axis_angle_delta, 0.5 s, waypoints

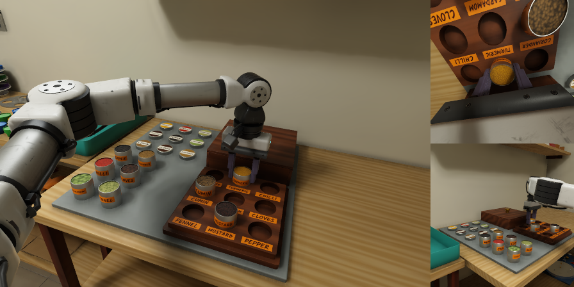R 784 -139 921, 0 0 -100, 4 100 0, 46. Base. Camera 242 -204 1302, 85 22 -48, 28 -96 5

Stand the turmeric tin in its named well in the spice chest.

position: 0.0 0.0 0.0; rotation: -0.90 -0.42 0.08 0.2; gripper: 6.6
